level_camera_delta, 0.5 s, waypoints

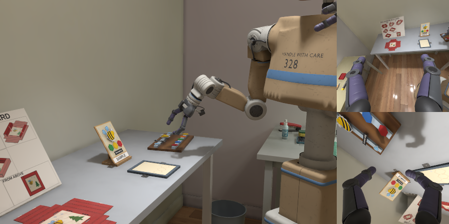R 15 363 1522, -56 81 18, 24 37 -90, 67, tips 0 -48 146, 0 36 138. L 362 -53 876, -87 46 15, 27 21 94, 126, tips 0 75 146, 0 -74 147. Base. Camera 484, 0 19 98, 100 0 0

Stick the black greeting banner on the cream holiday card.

R477522566482531475467t500520484i500485493 L500500500 B500500500
